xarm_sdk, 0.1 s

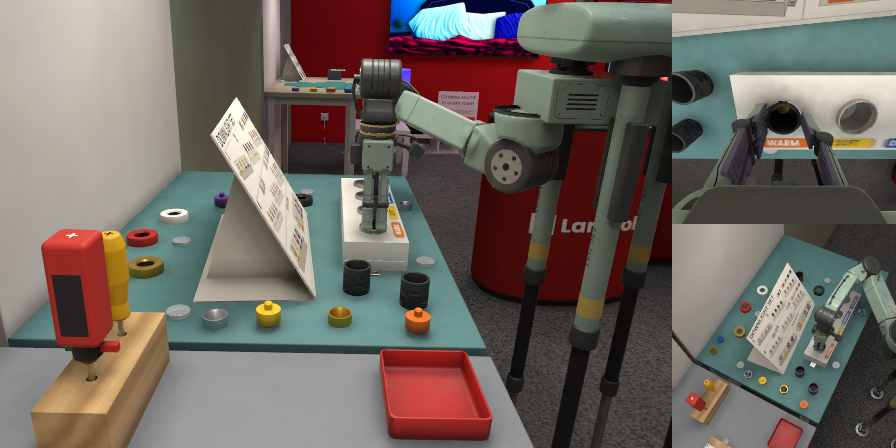R 527 110 83, 0 0 -100, 0 -100 0, 44. Base. Camera 607 1075 413, -1 -94 -34, -100 0 3
arm.set_servo_cartesian([526.8, 110.3, 83.2, -180.0, 0.0, 0.0])
arm.set_gripper_position(314)
base.move(0.0, 0.0, 0.0)

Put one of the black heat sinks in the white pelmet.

arm.set_servo_cartesian([526.8, 110.3, 83.5, -180.0, 0.0, 0.0])
arm.set_gripper_position(377)
base.move(0.2, 0.1, 0.0)
